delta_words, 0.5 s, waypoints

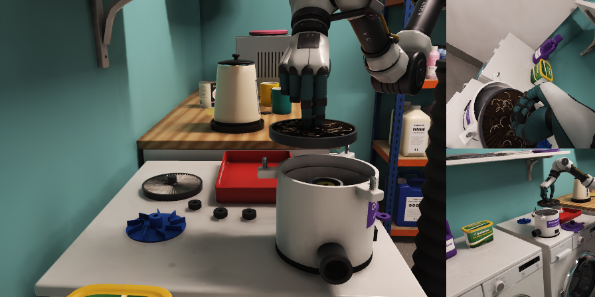R 145 135 627, 0 100 0, -28 0 -96, 14, tips 15 30 124, 24 59 125, 5 61 125, -10 41 57, -22 42 51. Base. Camera 354, -1 28 96, 100 3 0

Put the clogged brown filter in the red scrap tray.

R left 30 down 25 away 117 tipaway 0 close 14t502517495i498493497m500492496r500502499l501499500
